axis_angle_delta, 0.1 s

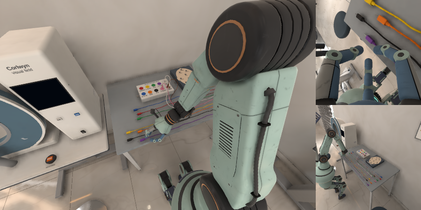R 280 137 49, 1 70 -71, 0 -71 -70, 24, tips 0 -20 147, 18 10 146, -17 10 147. Base. Head -22 52. Camera 46 182 629, 57 -23 -79, -37 -93 0

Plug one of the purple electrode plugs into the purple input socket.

position: 0.4 0.9 -0.4; rotation: -0.83 0.17 0.54 0.1; gripper: 2.4; thumb: 0.0 -0.1 0.0; index: 0.0 0.0 0.0; middle: 0.0 0.0 0.0
base: 0.0 0.0 0.0
